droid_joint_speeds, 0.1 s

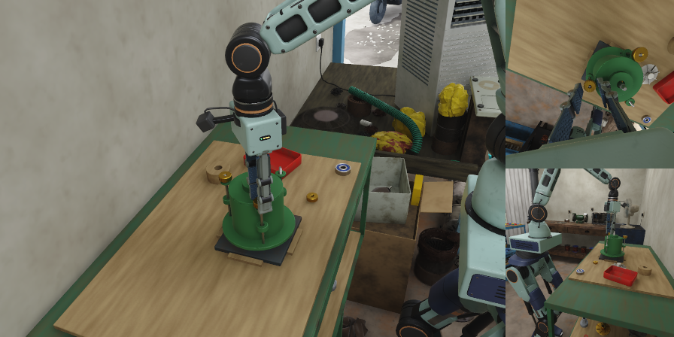R joints -32 18 -16 104 5 59 -27, 464 150 175, 1 0 -100, 66 -75 1, 35. Torso joints 375. Base. Camera 203 735 683, 35 -75 -57, -92 -37 -7

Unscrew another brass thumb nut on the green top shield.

[-0.44, 0.05, -0.53, -0.01, 0.17, 0.04, 2.10, 0.75, -0.004, 0.000, 0.000, 0.00]
